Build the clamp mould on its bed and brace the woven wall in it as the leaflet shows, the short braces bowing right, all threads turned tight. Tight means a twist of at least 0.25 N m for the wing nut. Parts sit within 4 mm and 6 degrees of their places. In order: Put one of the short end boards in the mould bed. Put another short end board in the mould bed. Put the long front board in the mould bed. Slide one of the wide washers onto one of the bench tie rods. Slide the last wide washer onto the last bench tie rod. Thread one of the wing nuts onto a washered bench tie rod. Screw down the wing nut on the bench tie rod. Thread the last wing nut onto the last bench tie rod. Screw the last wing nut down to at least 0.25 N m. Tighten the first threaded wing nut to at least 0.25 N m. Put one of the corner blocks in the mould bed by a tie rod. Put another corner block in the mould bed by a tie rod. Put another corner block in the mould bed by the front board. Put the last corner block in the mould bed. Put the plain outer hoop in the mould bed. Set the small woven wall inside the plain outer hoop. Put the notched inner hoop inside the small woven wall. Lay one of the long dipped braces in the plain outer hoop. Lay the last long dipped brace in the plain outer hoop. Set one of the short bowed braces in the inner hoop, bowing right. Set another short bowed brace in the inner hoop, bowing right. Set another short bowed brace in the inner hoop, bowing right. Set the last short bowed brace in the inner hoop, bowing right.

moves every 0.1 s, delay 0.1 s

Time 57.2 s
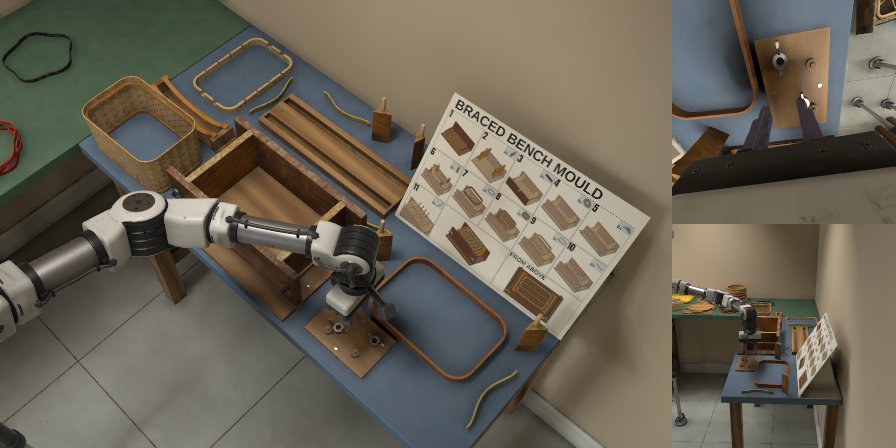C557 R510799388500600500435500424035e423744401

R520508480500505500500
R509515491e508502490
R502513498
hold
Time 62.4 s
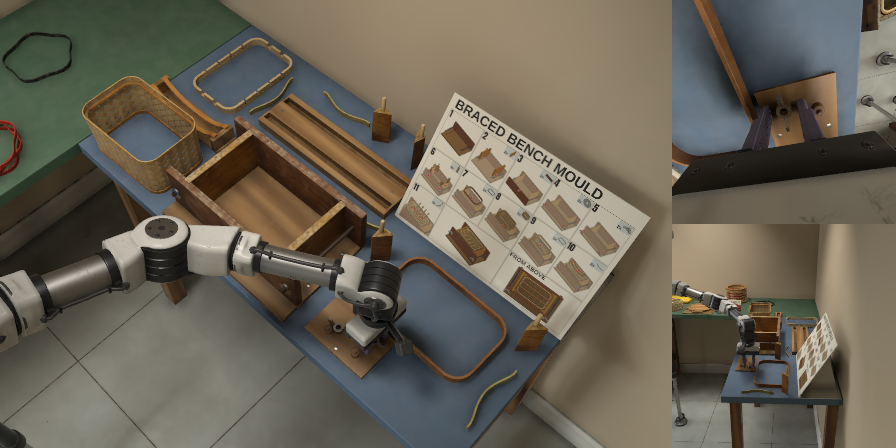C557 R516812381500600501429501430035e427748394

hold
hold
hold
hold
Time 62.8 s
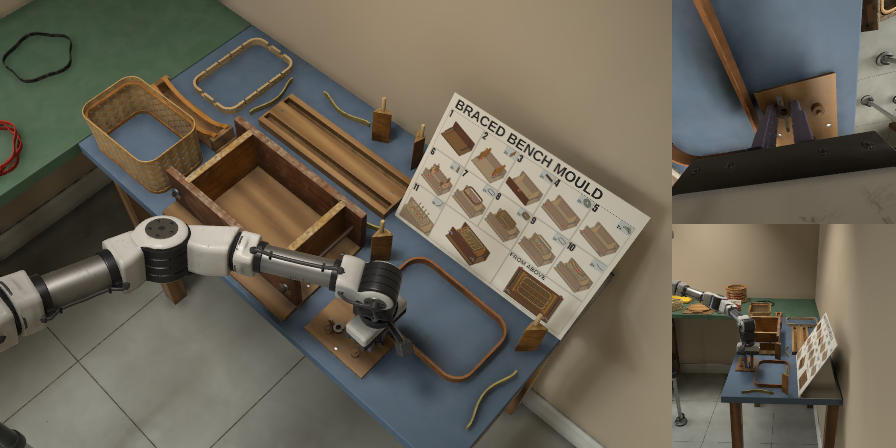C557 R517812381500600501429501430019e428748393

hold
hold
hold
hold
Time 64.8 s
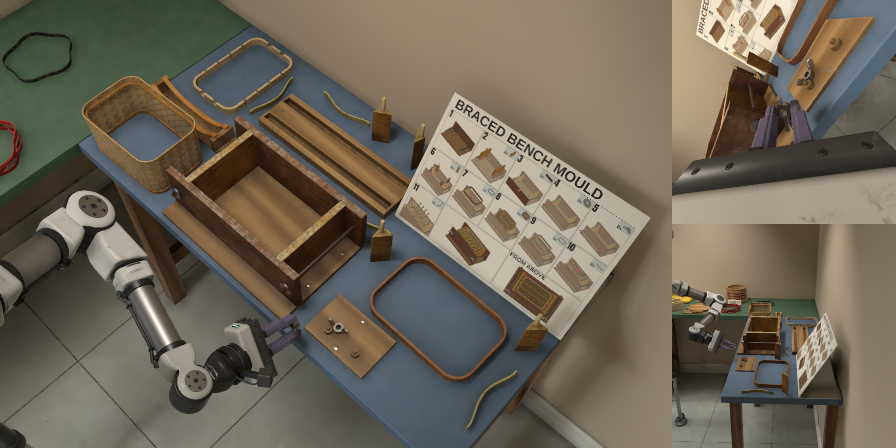C557 R477798385570525567536568436019e384763416

R485497529500494477500e468515497
R497498524500497487500
R502499514500499495500
R502499506
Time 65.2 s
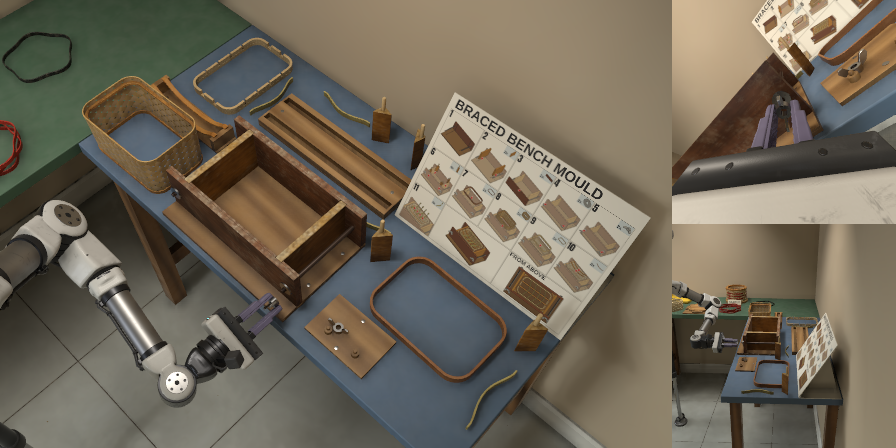C557 R470798396569500572562551441019e370769416

hold
hold
hold
hold
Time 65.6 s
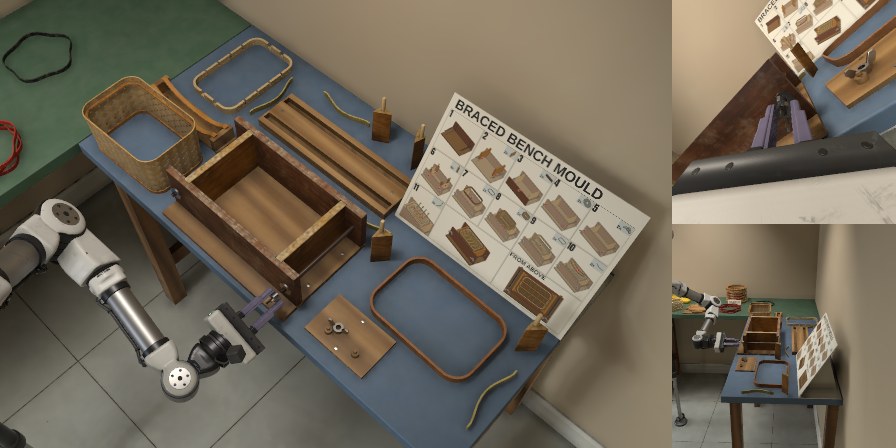C557 R470798398569500573563551441019e370769416

hold
hold
hold
hold
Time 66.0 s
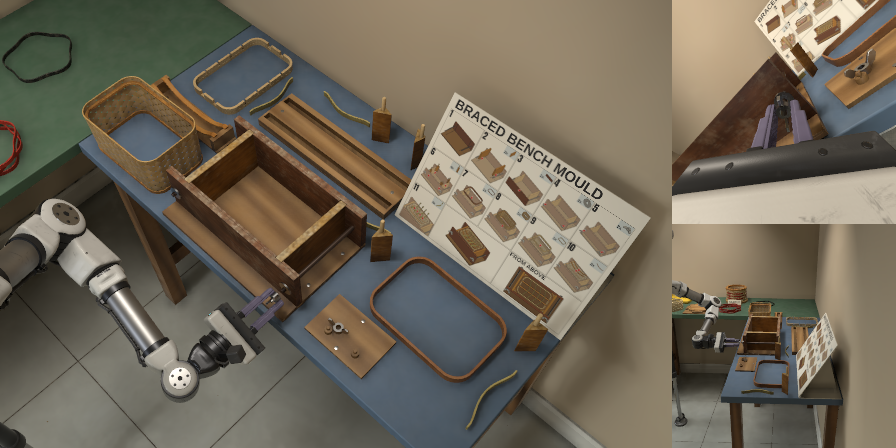C557 R470798398569500573563551441019e370769416

hold
hold
hold
R501500501500499500500
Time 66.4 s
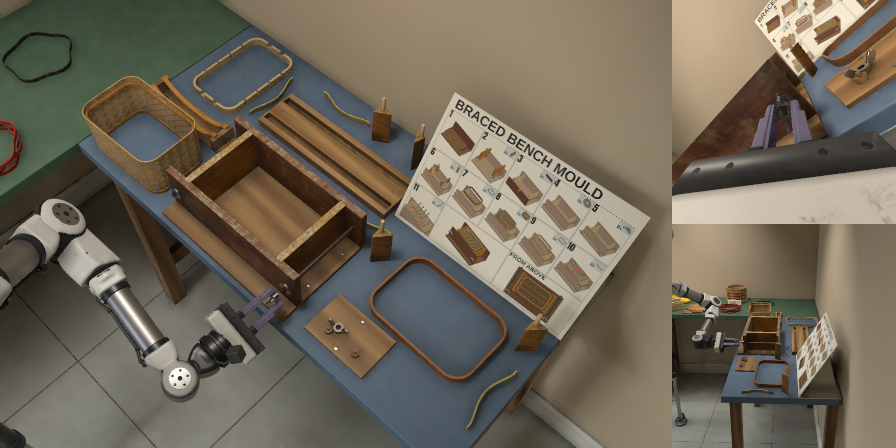C557 R470798398569500573563551441019e370769416

R503500502
R504500503
R504499503
R503499503
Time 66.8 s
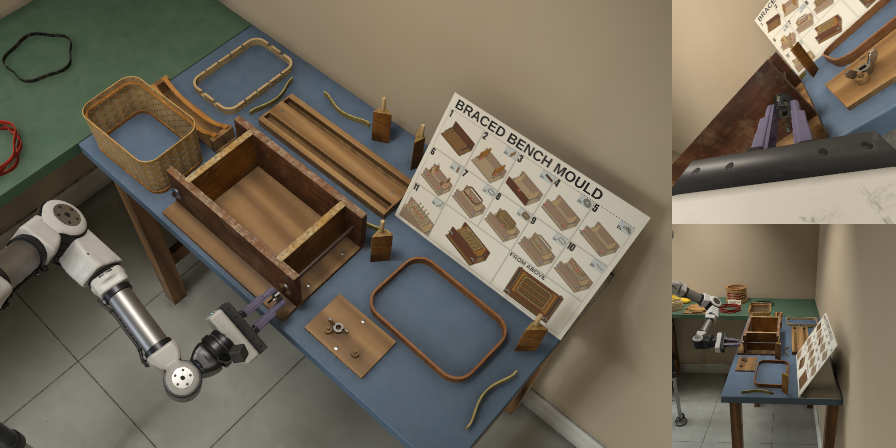C557 R471798398568500573563551441019e371769416

R503500504
R504500504
R504500504501500501500
R502500502513500514500
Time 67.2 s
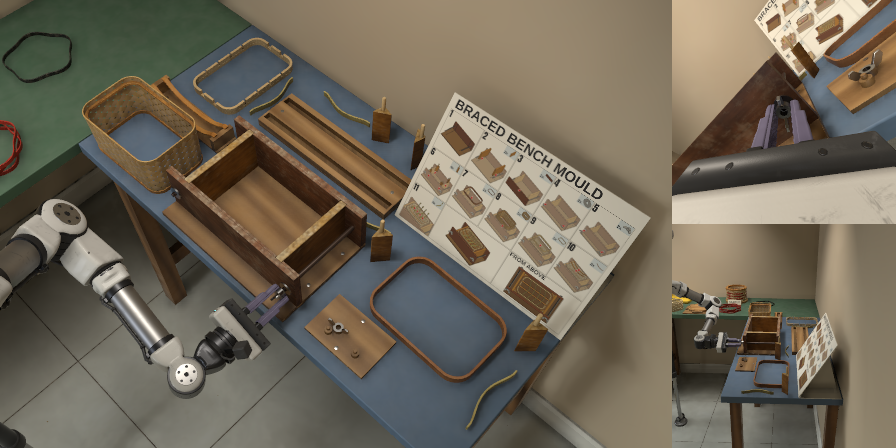C557 R473797400568500573563551441019e371769416

R501501501528500530500e512489505
R501501500537500539500e508493503
R501501500539500542500e504496501
R501501500539500542500e503498500
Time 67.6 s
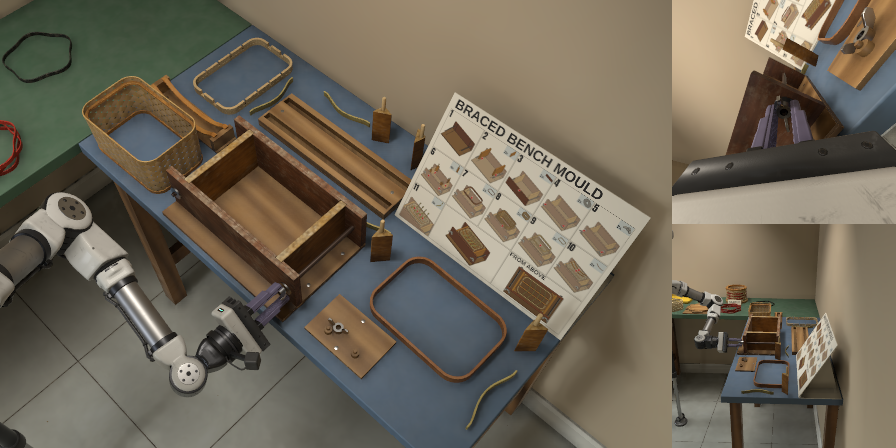C557 R473797400568499573533590470019e374765418

R501501500539500542500e501500500
R501501500539500542500e500501500
R501501500540500542500e499502499
R501501500540500542500e499502499
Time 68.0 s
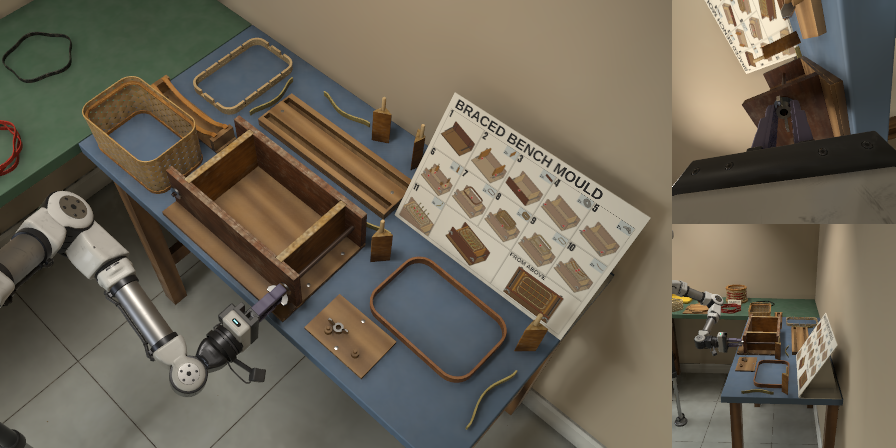C557 R473797400568499573481596518019e375765418

R501501500538500541500e498502499
R499501499526500529500e497503499
R498501497511500513500
hold
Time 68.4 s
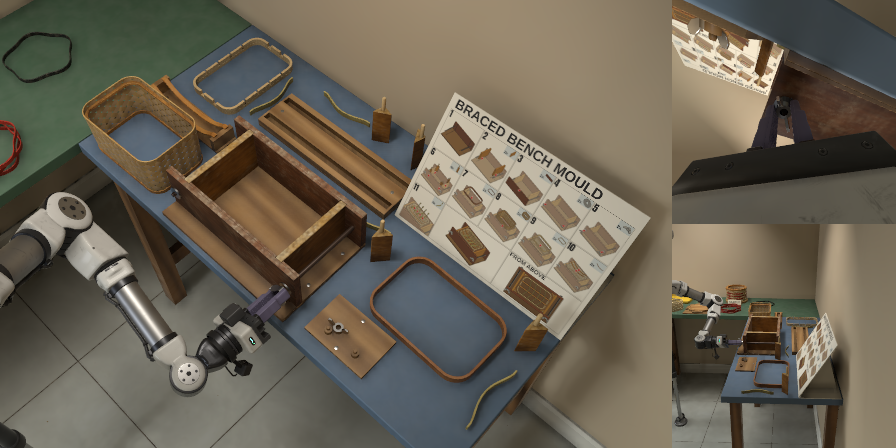C557 R473797400568499573439554558019e374766417

R498501497500500501500
hold
hold
hold
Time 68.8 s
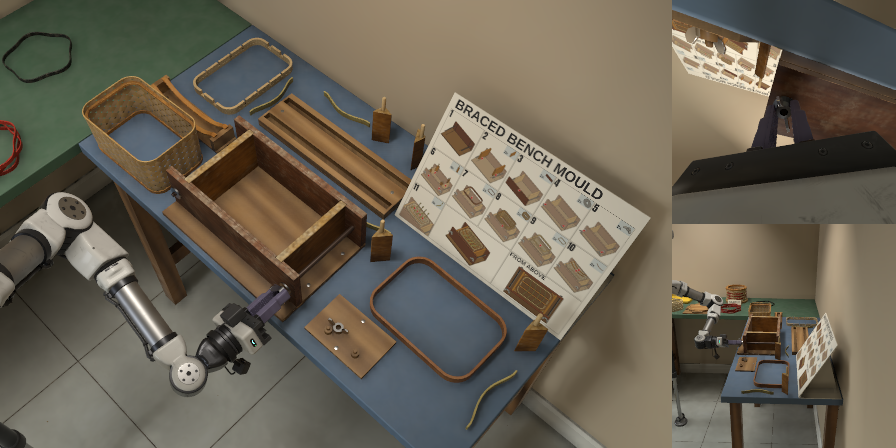C557 R473797400568499573437551559019e374766417

hold
hold
hold
hold
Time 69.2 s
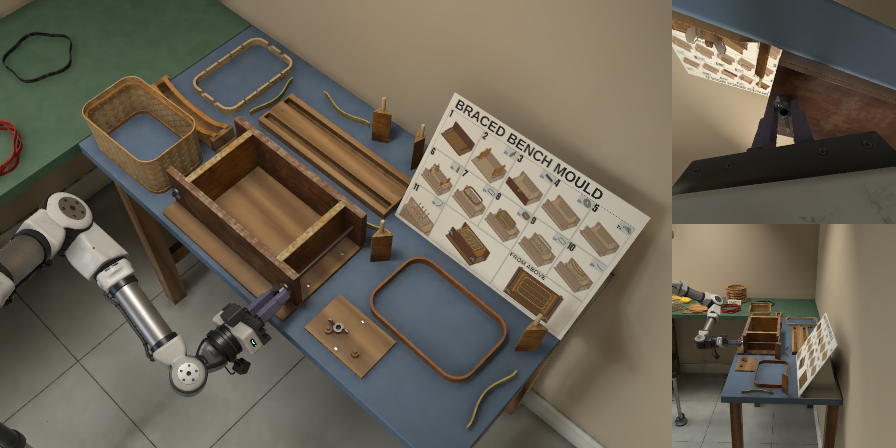C557 R473797400568499573437551559019e374766417

hold
hold
hold
hold
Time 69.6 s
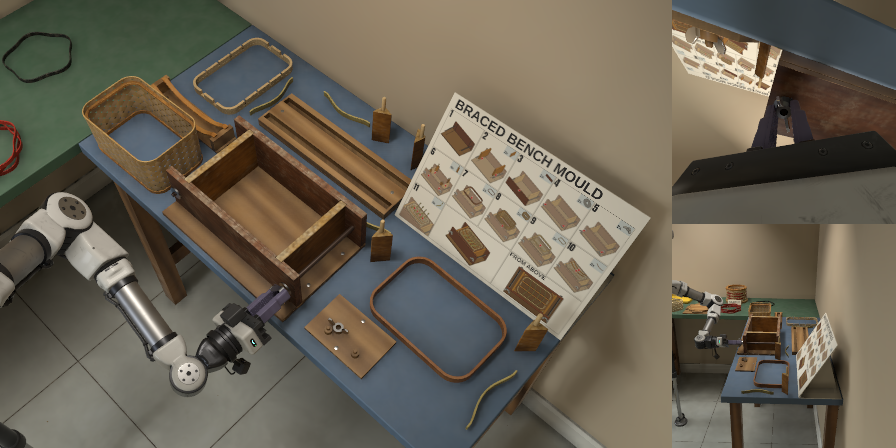C557 R473797400568499573437551559019e374766417

hold
R500500500500500500500
hold
hold
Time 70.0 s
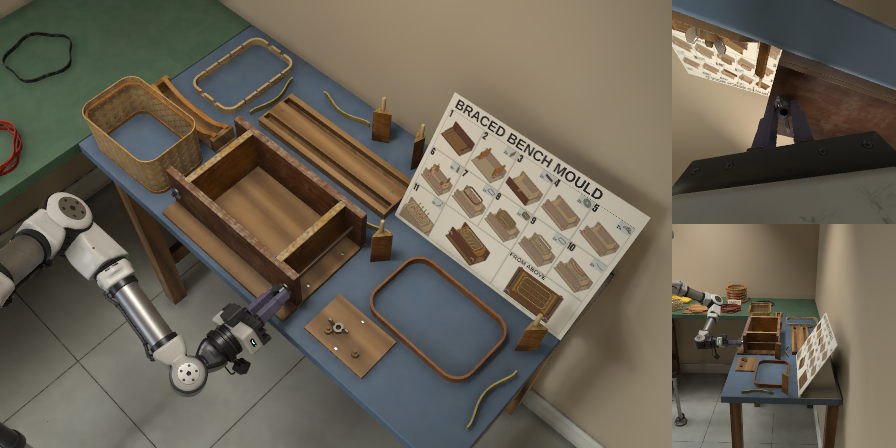C557 R473797400568499573437551559019e374766417

hold
R500500500500500500510
R500500500500500500509
hold
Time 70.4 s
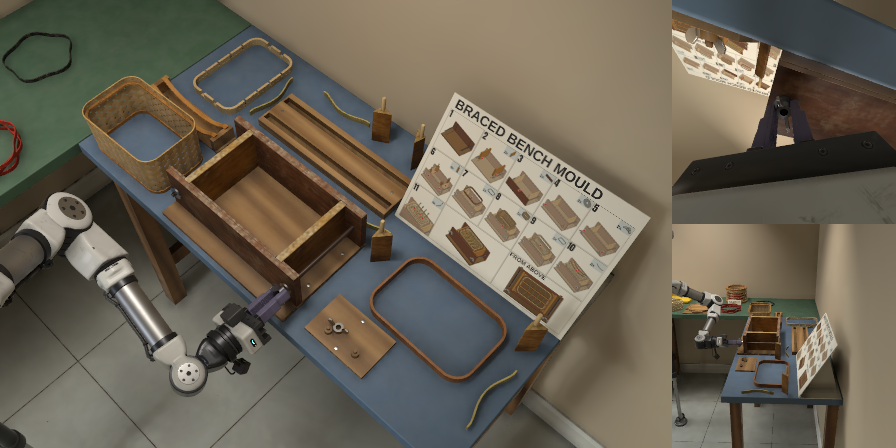C557 R473797400568499573437551559019e374766417

hold
hold
hold
hold
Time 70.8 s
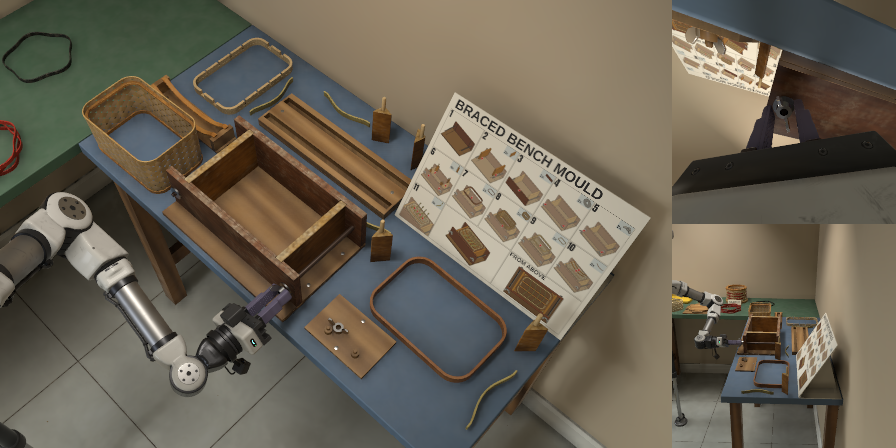C557 R473797400568499573437551559028e374766417

R497500497500501500500
R493500492499502500472
R490501490
R488501490e490508497
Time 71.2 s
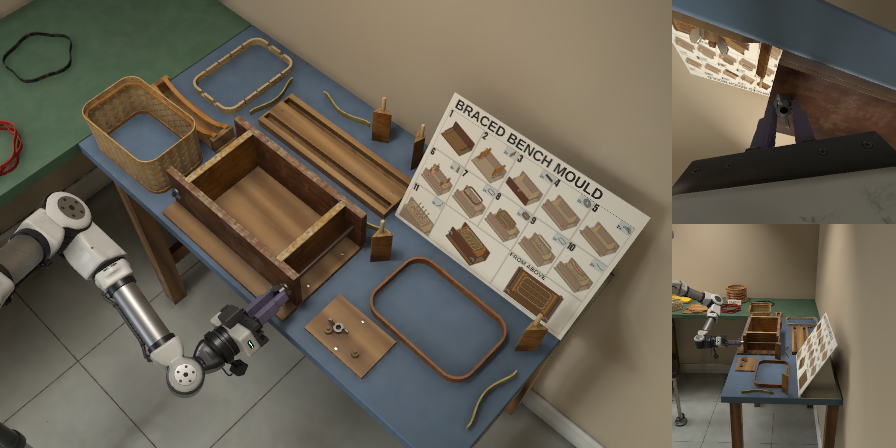C557 R472797399569500572438551560020e373765418

R485504492e485511496
R489506502e483509497
R494507509e486503500
R497505511e491499502
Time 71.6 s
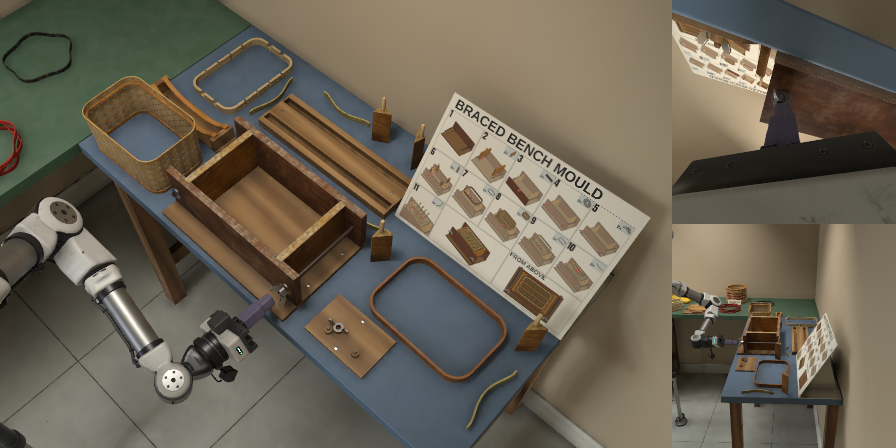C557 R467798397569500572438551560000e368769417

R500500511
R502496509
R502490506
R502485502
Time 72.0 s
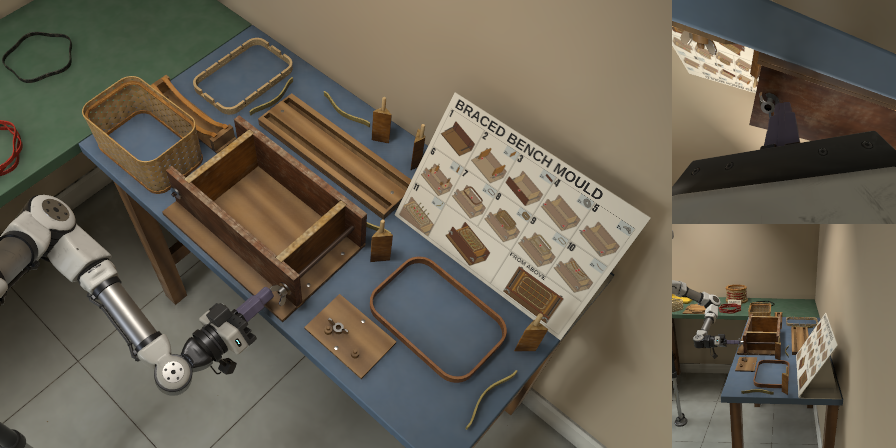C557 R467799401569500572438551560000e365767418

R506482495
R513482488
R518491482
R520504480
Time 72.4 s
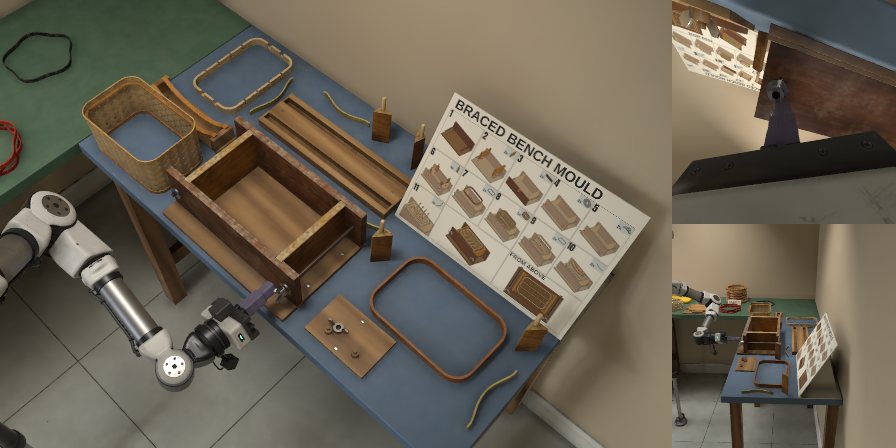C557 R469793400569500572438551559000e367766418

R515518485
R507527493
R496527503
R487522513
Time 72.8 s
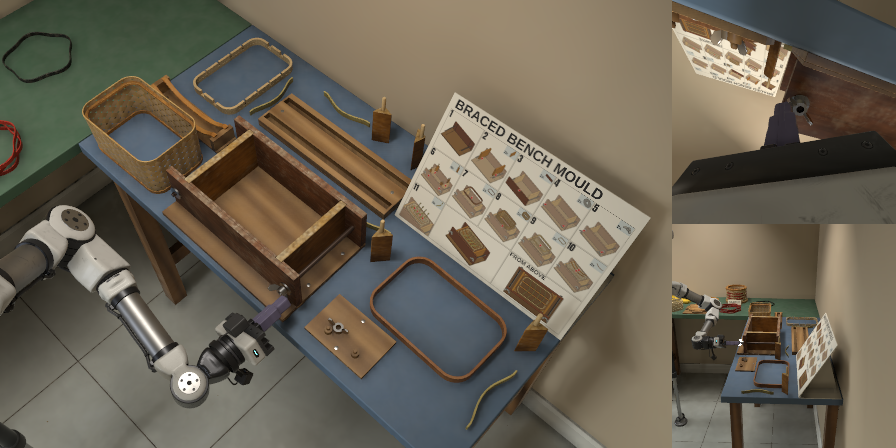C557 R475798395569500572438551560000e374772414

R481509519
R480495521
R486481515
R494472506
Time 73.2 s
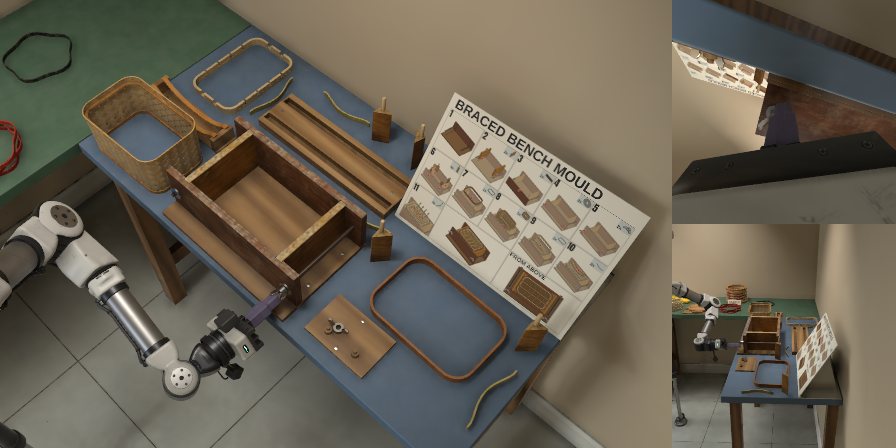C557 R468801401570500572438551560000e366767418

R505473496
R514479487
R519492482
R520506480
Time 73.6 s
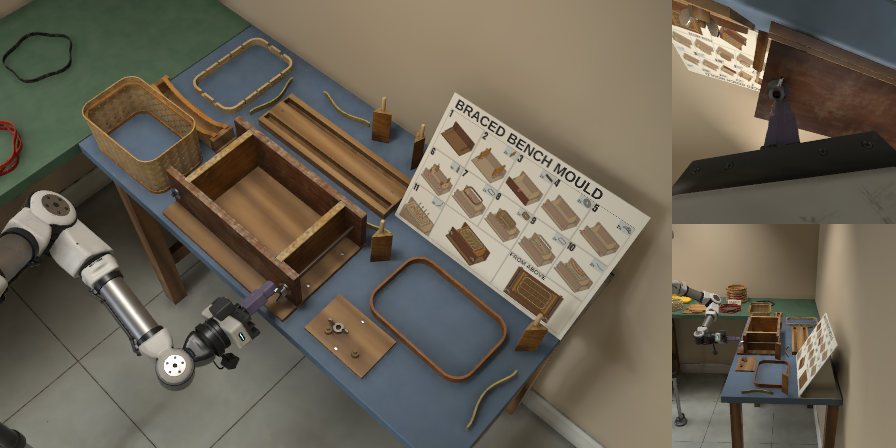C557 R470792400569500572438551559000e368766418

R514520486
R506528494
R495528504
R486521513
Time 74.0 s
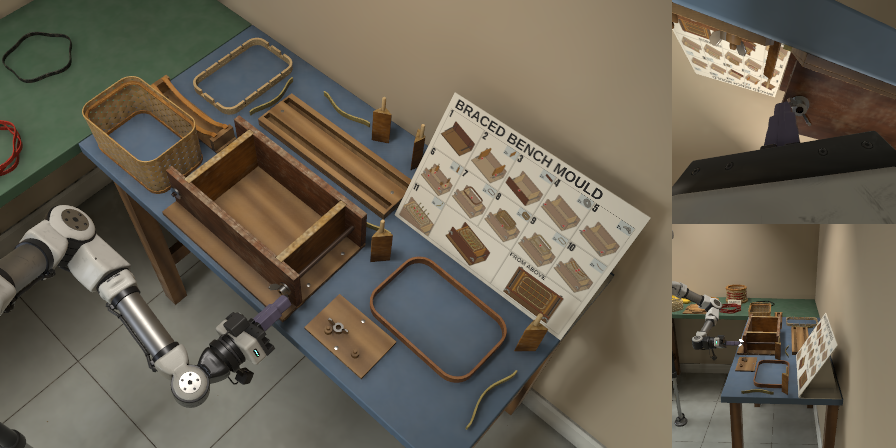C557 R475798395569499572438551560000e374772414

R481507520
R480492521
R487480514
R495472505
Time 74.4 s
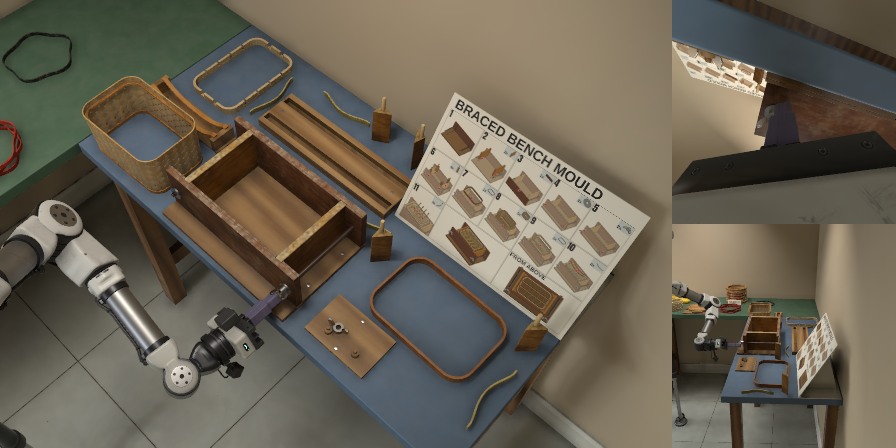C557 R469802401570500572438551560000e367769417

R506473494
R515480486
R520495481
R520509480
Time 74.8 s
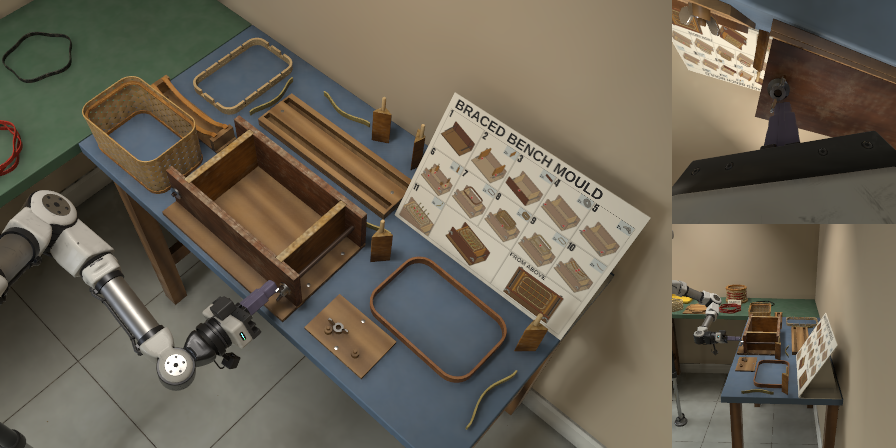C557 R470792400569500572438551559000e368766418

R513521487
R504528495
R494527506
R485519515
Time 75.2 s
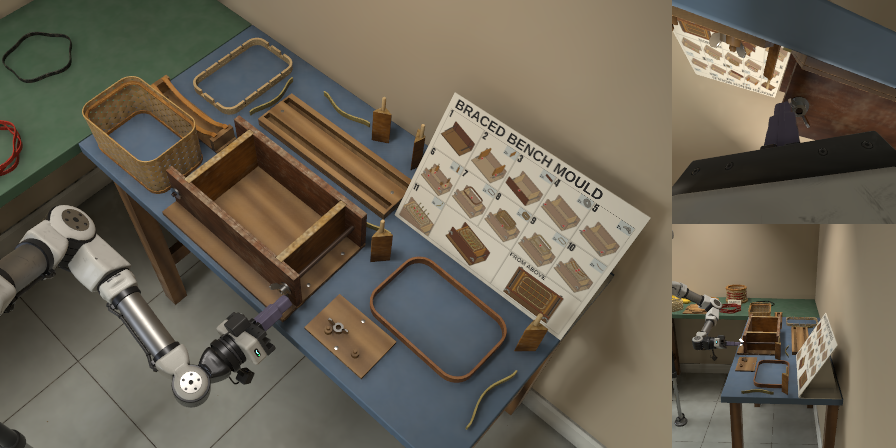C557 R475800395569500572438551560000e374772414

R480505520e481486511
R481490520
R489478512
R497472504
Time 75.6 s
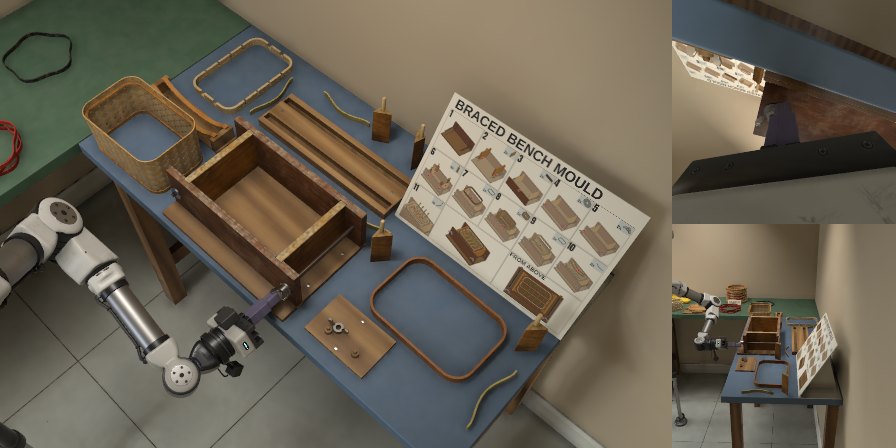C557 R469801402570500572438551560000e368768417

R507474493
R516482485
R519495481
R516506483
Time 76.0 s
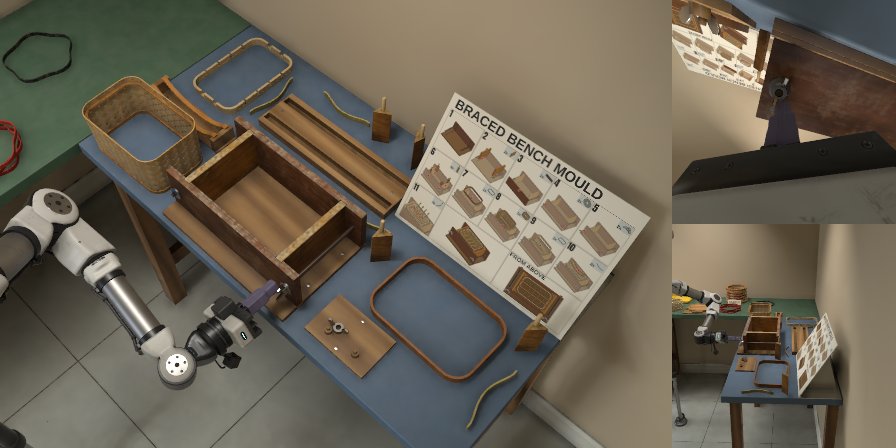C557 R471792400569500572438551559000e369765418

R511513489
R506514494
R503510497
hold
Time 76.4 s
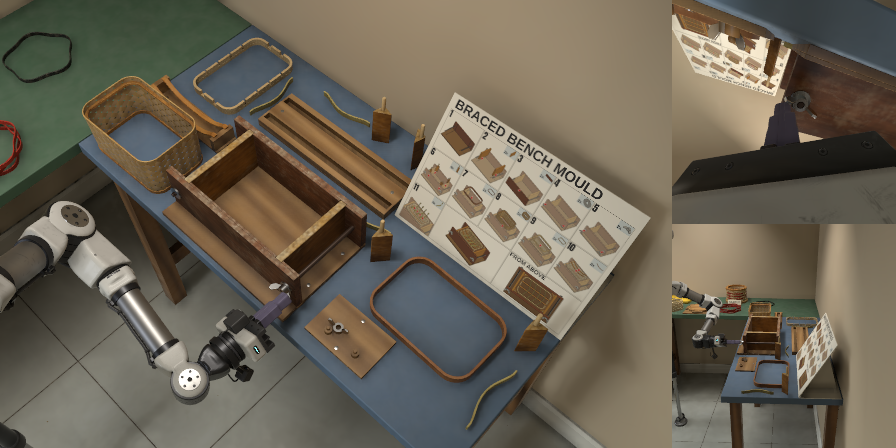C557 R476795395569500572438551560000e375770415

R500501500
hold
hold
hold
R493501493500500500536
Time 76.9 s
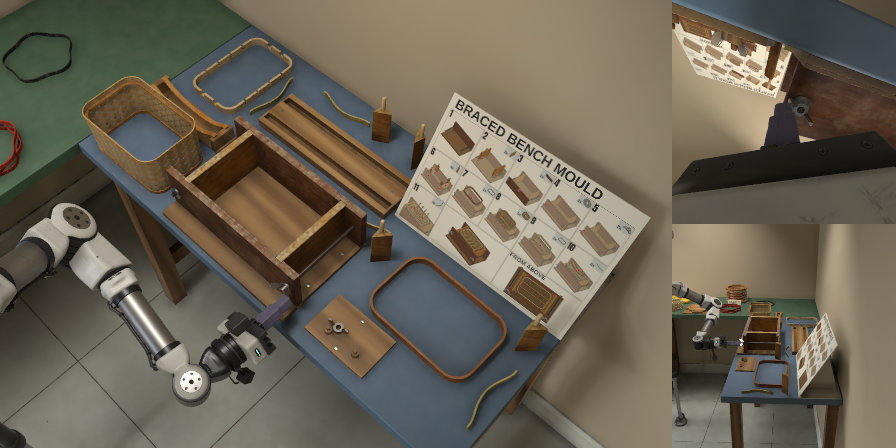C557 R476796395569500572438551560000e375770415

R488501486498501500500
R495500480492505498500
R506500478484510496500
R515500478476514496500
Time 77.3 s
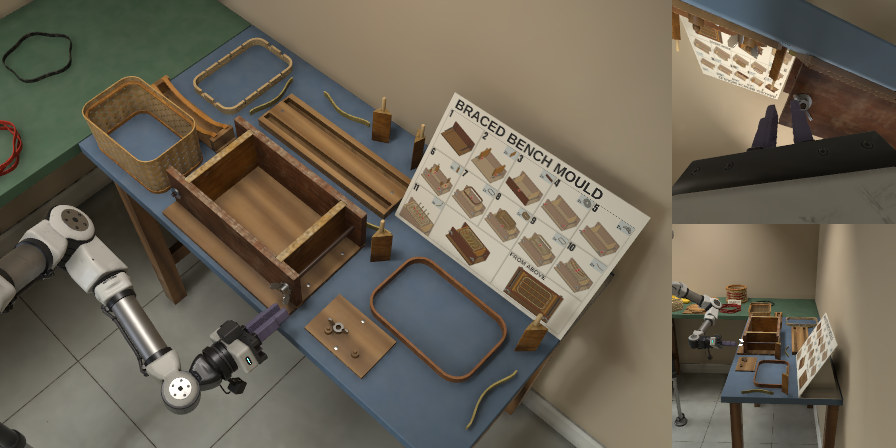C557 R474796389573504568442557559026e374771414

R519499479469518497500
R521498483465519500500
R522497487463518503500
R522497492461515507500e489471516
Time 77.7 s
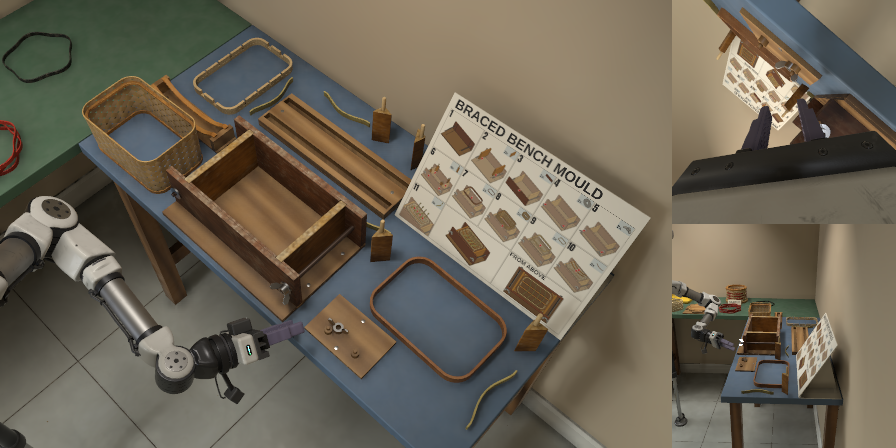C557 R482796381587527542456581539036e367768417

R522496497461510511500e500462518
R522495503462502516500
R521495508465493520500
R518497511470485523500
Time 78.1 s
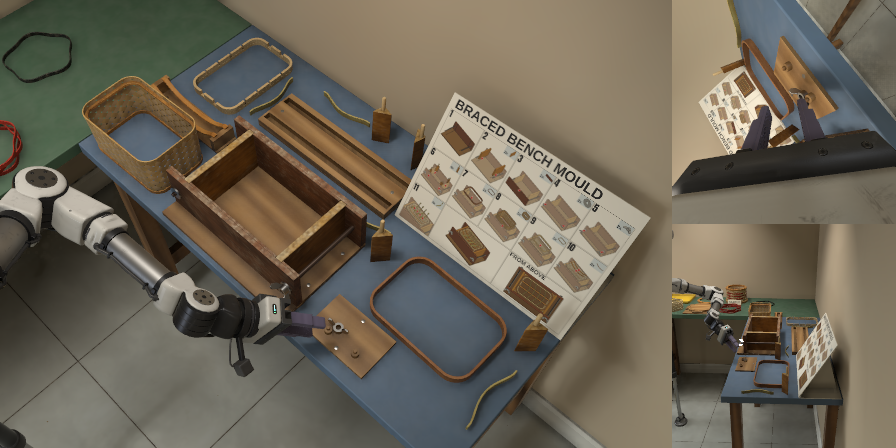C557 R491795381582556511444582496036e367754424

R515499511474479525500
R512501511478474525500
R509502510481471525500e545485490
R507503508484469525500e545487487
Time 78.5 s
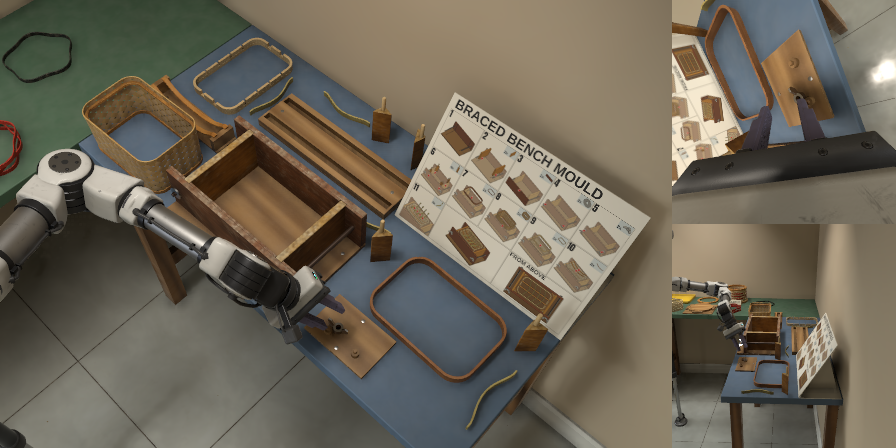C557 R497795386554584507430550449036e383743424

R505504507486468524500e544490484
R503506504488467522500
R502508503490466521500
R501510499491469518500
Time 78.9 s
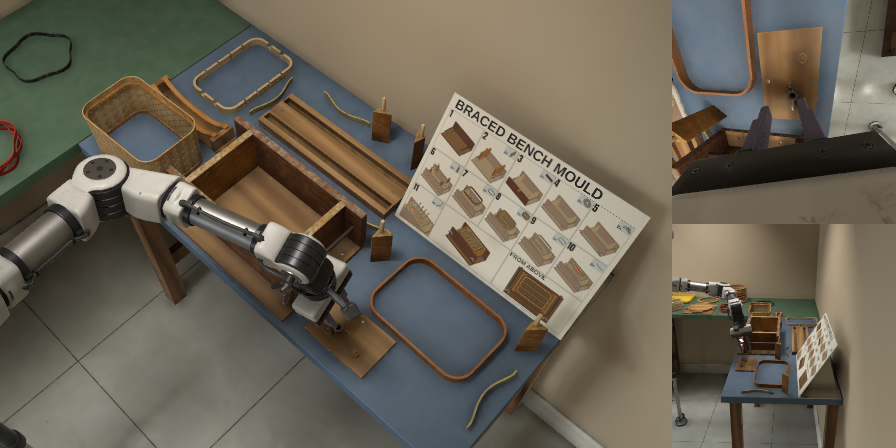C557 R499797388520598506452515413036e401739418

R500512496493473514500
R499514496496481509500e514504489
R499514497498490504500
R499509499500496501500
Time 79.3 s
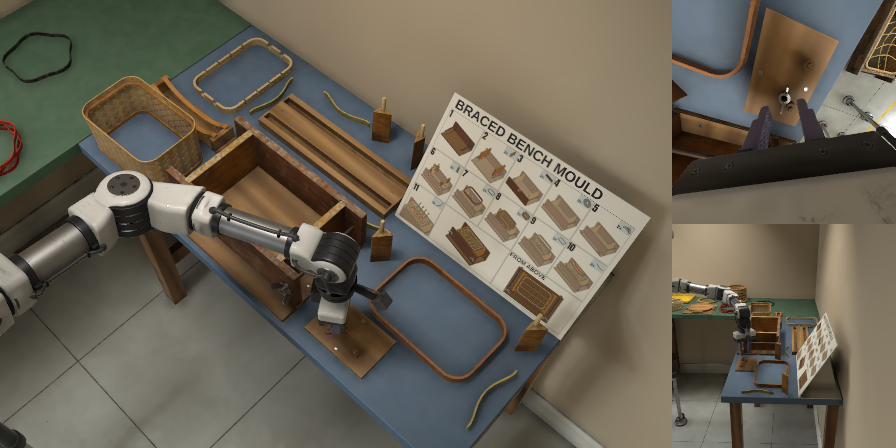C557 R499802387501600501484501401036e412741411

R500504499
R501500500500500500500
R500500500
R500501500
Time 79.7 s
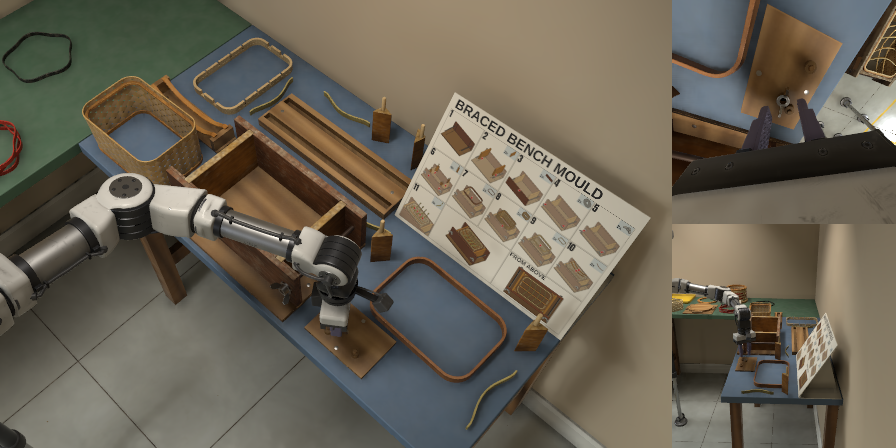C557 R499803387500600500486501401036e412742410

R500510501500498500500
R501518501500496500500
R500520501
R500516500
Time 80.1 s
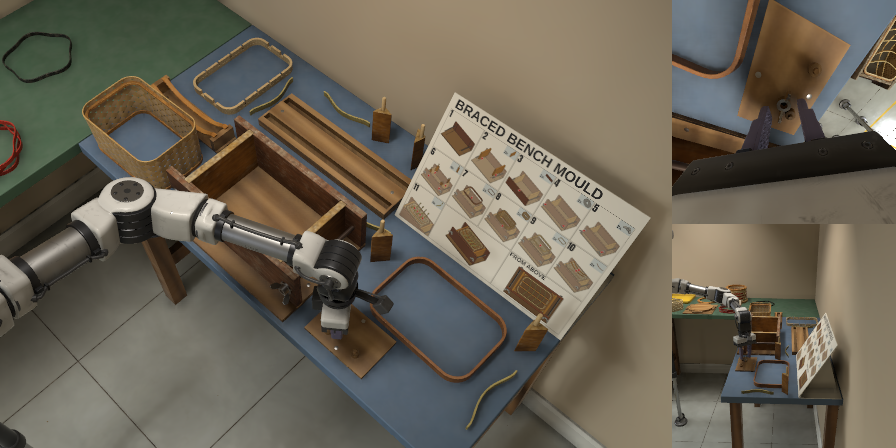C557 R499808387500600500489500401036e412744410

R500509500
hold
hold
R500500500500500500464
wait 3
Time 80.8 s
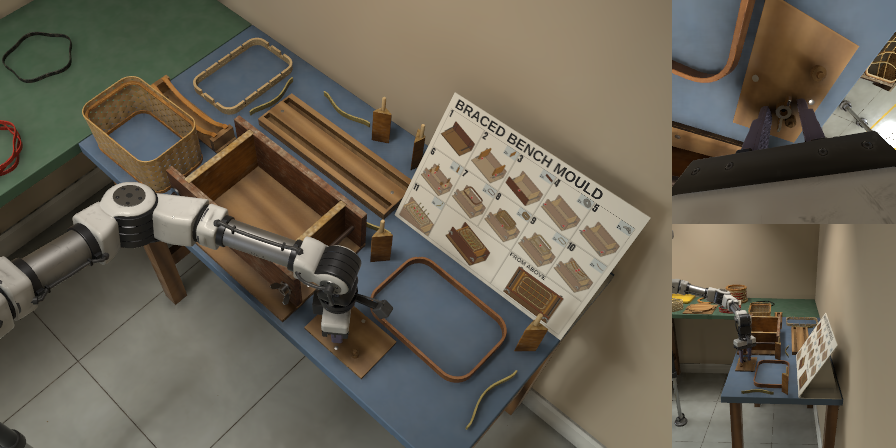C557 R499812387500600500489500401036e412746409

hold
hold
hold
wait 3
R500489500
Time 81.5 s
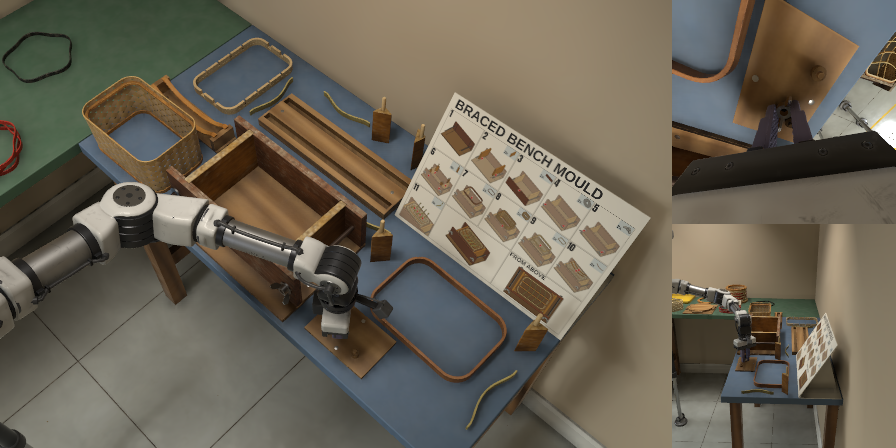C557 R499812387500600500489500401018e412746409

R499477500e500487504
R496469498499500500500e499484506
R490466494498500500500e493486509
R479460493496499500500e482488515
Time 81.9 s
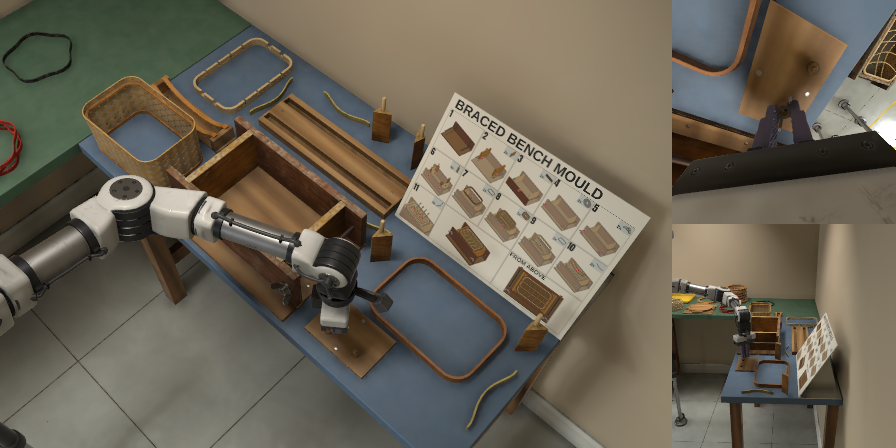C557 R499804387500600500489500401018e412742411

R467455495494498499500e471488521
R455460503494496498500e459493525
R448470512495494498500e448498526
R444481522498489498500e440501524
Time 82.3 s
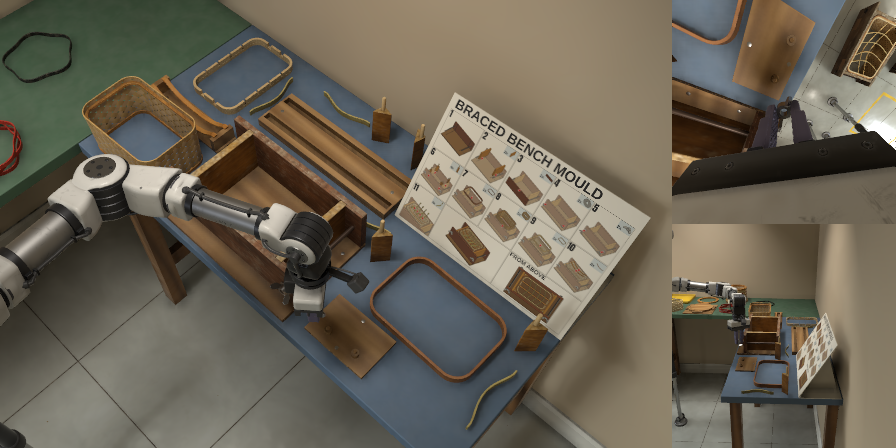C557 R486787385503600494492494400018e400738419

R443490528503485497500e435503520
R444499533508481496500e434502515
R445505537512478496500e436499510
R446509541517475496500
